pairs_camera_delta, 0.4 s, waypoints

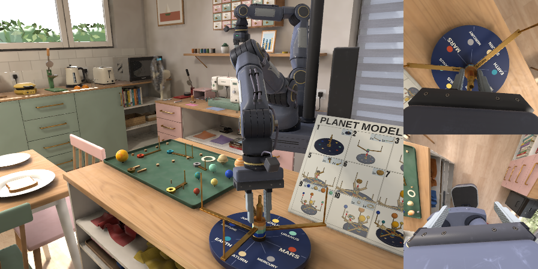R 209 -414 1583, 3 96 29, 46 -27 85, 110. L 138 198 715, 5 99 10, -100 5 -8, 29. Base. Camera 1317, -3 -96 -29

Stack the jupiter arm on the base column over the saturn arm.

R: position x=+0 y=+0 z=+0 rotation rx=+0.0 ry=+0.0 rz=+0.1 | L: position x=+0 y=+0 z=+0 rotation rx=+0.1 ry=+0.0 rz=+0.0 grip=+10 | base forward=+0 left=+0 turn_left=+0.0
